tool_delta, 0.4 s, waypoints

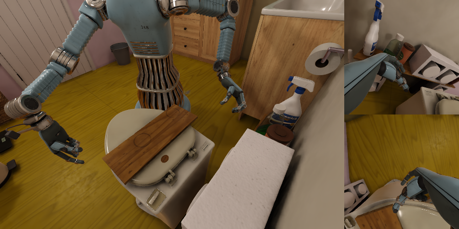R -400 507 335, 90 39 -20, -39 92 3, 48, tips 16 39 127, 16 139 127, 7 69 82, -9 63 72, -21 61 63. L 246 504 590, -65 40 -64, -75 -22 62, 48, tips 16 -56 128, 25 -121 127, 6 -121 127, -11 -122 122, -28 -125 106. Camera 550, -5 68 73, 100 7 0

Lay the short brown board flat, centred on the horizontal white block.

R488520533497499505501t500500500i500500500m500500500r500500501l501500500 L478495503488493500501t500500500i500500500m500500500r500500500l500500500
